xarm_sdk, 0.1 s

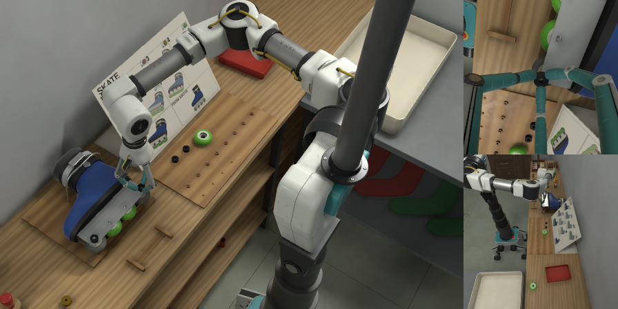R 484 31 125, 1 0 -100, 97 -26 1, 16, tips 0 -14 199, 13 6 199, -13 8 199. Base. Camera -178 689 1487, 30 -52 -80, -84 -55 4
arm.set_servo_cartesian([483.5, 30.8, 124.7, 179.6, -0.1, 74.8])
arm.set_gripper_position(78)
arm.move_thumb(0.0, -13.7, 198.6)
arm.move_index(12.6, 6.4, 199.2)
arm.move_middle(-13.1, 7.9, 199.2)
base.move(0.0, 0.0, 0.0)

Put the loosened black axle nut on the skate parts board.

arm.set_servo_cartesian([475.9, -31.5, 124.7, 179.7, -0.1, 45.6])
arm.set_gripper_position(5)
arm.move_thumb(0.0, -6.5, 196.1)
arm.move_index(-0.6, 0.2, 194.7)
arm.move_middle(2.2, 0.9, 193.3)
base.move(0.0, 0.1, 0.0)
